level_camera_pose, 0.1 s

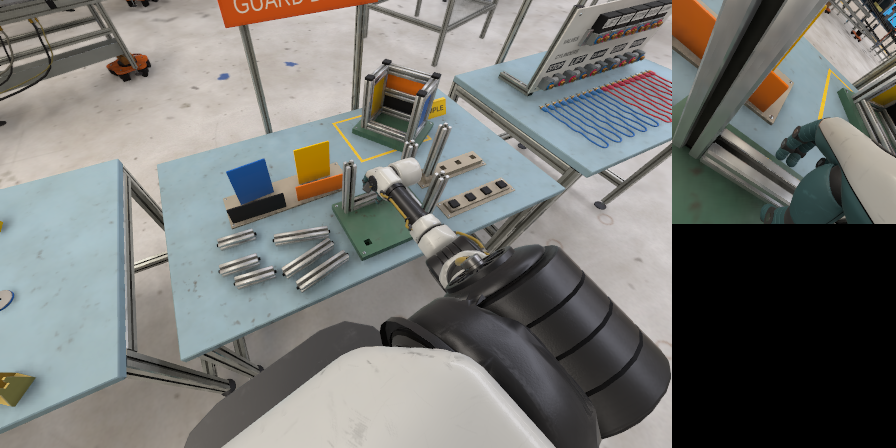R 127 712 623, 1 100 4, -44 -3 90, 49, tips 15 15 124, 23 78 126, 6 79 126, -10 40 66, -22 40 59. Base. Head -35 55. Camera 766, 0 82 57, 100 0 0
R532678406501600504456497590049t500500500i500500500m500500500r500500500l500500500 B500500500 E500500

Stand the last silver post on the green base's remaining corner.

R532671406501600504456497590049m500501500
